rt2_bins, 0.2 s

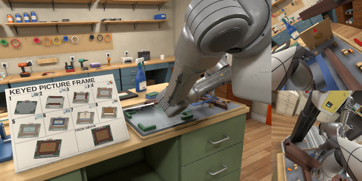R 522 -362 1078, 0 0 -100, -64 77 0, 24, tips 15 30 134, 26 70 135, 7 70 135, -11 46 60. L 509 -227 925, 0 -13 -99, -100 4 -1, 104, tips 8 19 128, 25 -121 131, 7 -118 133, -12 -120 127. Base. Camera -189 577 1266, 86 -44 -26, -47 -88 -7

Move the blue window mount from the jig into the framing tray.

0 128 128 128 128 128 128 232 128 128 128 128 128 128 128 128 128 128 128 128 128 128 127 128 128 128 1 128 128 128 128 128 128 128 128 128 128 128 128 128 128 128
